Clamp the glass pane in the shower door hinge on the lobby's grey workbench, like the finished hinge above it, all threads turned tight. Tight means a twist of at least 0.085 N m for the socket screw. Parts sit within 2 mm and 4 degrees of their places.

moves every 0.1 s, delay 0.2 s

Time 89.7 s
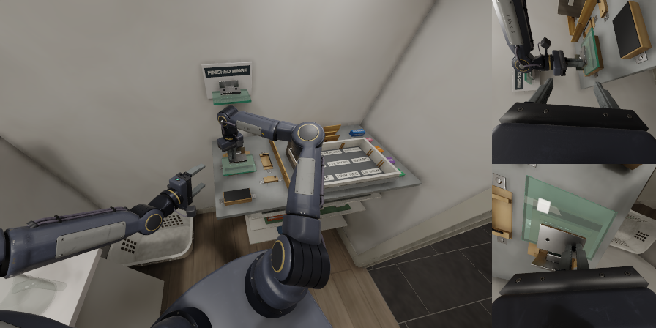C548 R480645394500600500412500453009e546581352 L457619346544528585487596475080e396548252 E471548

R500499499500559500500
R500499499500559500500
R500499499500560500500
R500499499501561500500
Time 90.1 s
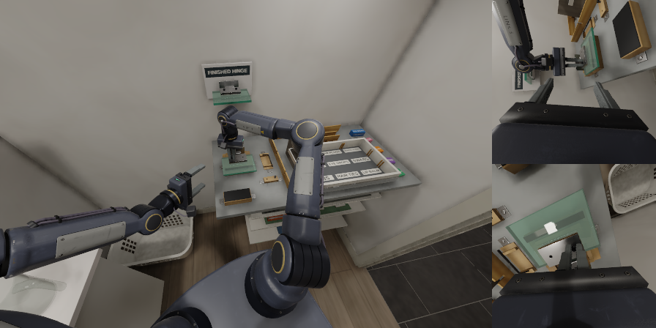C548 R480645394500600500406500533009e545577350 L457619346544528585487596475080e396548252 E471548

R500499499501559500500
R500499499500559500500
R501499499500560500500
R501499499500560500500
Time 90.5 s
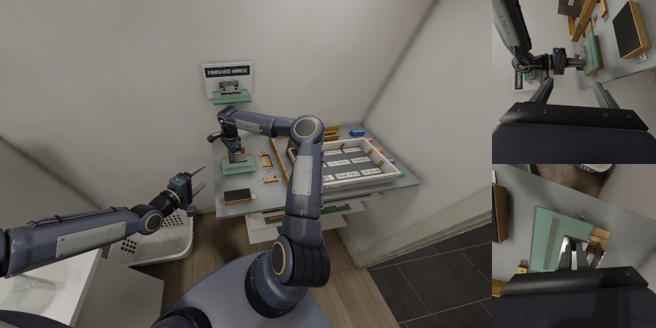C548 R480645394500600500465500594009e543573349 L457619346544528585487596475080e396548252 E471548

R501499499500559500500
R501499499500559500500
R501499499500560500500
R501499498500559500500
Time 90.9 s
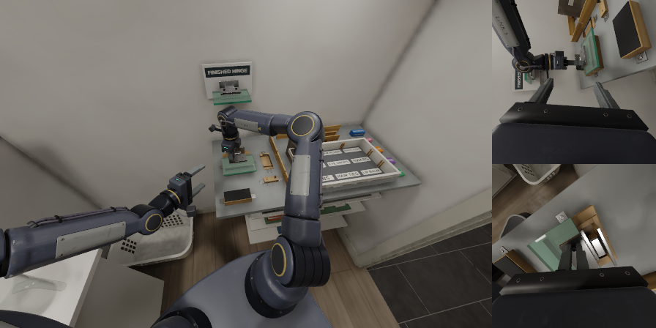C548 R480645394500600500548500588008e540569347 L458619346544528585487596475080e396548252 E471548

R500499498500559500500
R500499498500560499500
R500499498499559500500
R500499498499560500500
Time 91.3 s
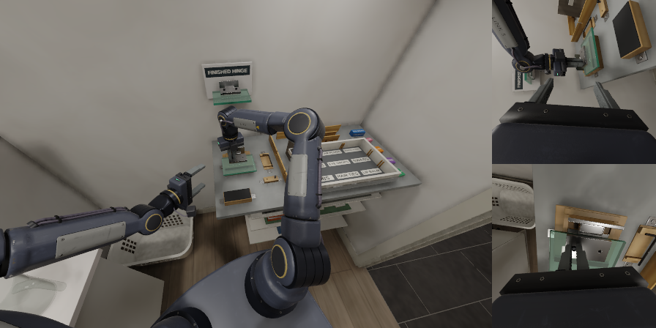C548 R480645394500600501598500522008e537565344 L457619346544528585487596475080e396548252 E471548

R500499498500560500500
R500499498500561499500
R500499498500559500500
R500499498500559500500
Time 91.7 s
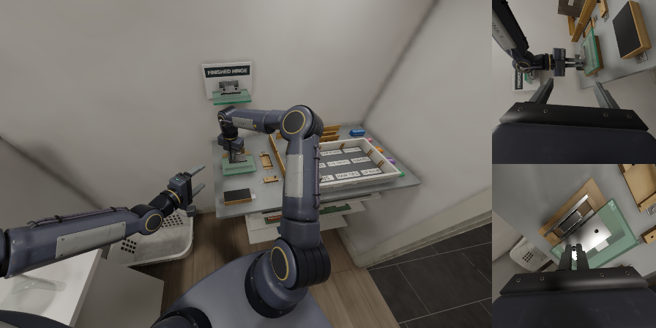C548 R480645394500600500579500439008e534561342 L457619346544528585487596475080e396548252 E471548

R500499498500559500500
R500499498500560500500
R500499499499559500500
R500499499499560500500
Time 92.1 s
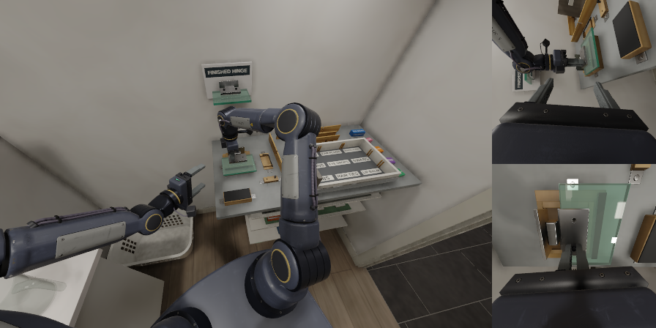C548 R480645394500600501507501400008e530558340 L458619346544528585487596475080e396548252 E471548

R500499499500556500510
R500499499501535500509
R500499499500515500500
R500499499500502500500
